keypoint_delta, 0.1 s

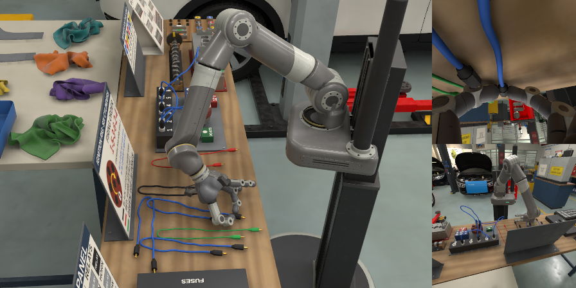R 99 1165 1192, 61 78 -15, 36 -11 93, 11, tips 0 -20 158, 30 124 157, 0 14 160, -30 125 157. Base. Camera 1171, 2 60 80, 100 -3 0

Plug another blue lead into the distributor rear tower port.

R500500500504499510496502490t500514491i500494506m500477485r500491508 B500500500
